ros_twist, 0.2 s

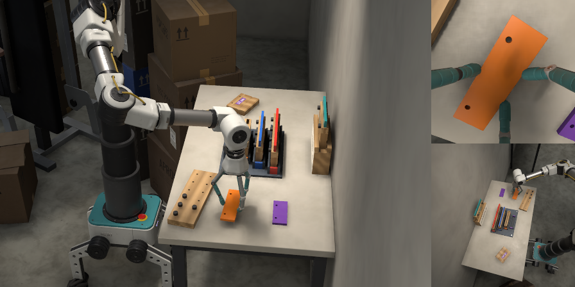R 534 -477 33, 1 0 -100, 100 -6 1, 53, tips 0 -37 199, 25 18 198, -25 17 198. Base. Camera 670 -2066 1381, -10 82 -57, 99 13 0

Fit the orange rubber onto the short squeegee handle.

twist: {linear: {x: -0.001, y: -0.001, z: 0.081}, angular: {x: 0.00, y: 0.00, z: 0.00}}
gripper: {position: 0.039}
thumb: {thumb_x: 0.000, thumb_y: 0.000, thumb_z: 0.000}
index: {index_x: 0.005, index_y: -0.006, index_z: 0.005}
middle: {middle_x: 0.000, middle_y: 0.000, middle_z: 0.000}
cmd_vel: {linear: {x: 0.000, y: 0.000}, angular: {z: 0.00}}
